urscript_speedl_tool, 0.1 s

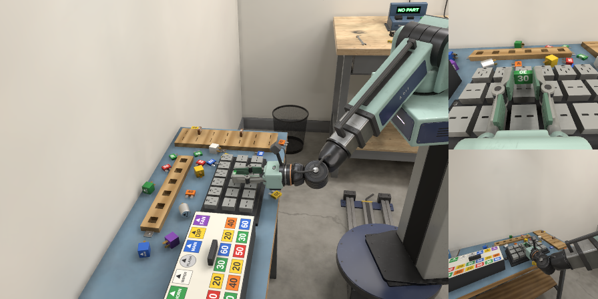R 0 690 919, -97 9 21, 21 0 98, 28. Base. Camera 1588, -3 54 84, 100 6 0

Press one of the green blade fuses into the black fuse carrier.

speedl(in_tool([-0.022, 0.003, 0.001, 0.00, 0.00, 0.00]), a=5)
rq_move(255)
set_base([0.000, 0.000, 0.00])
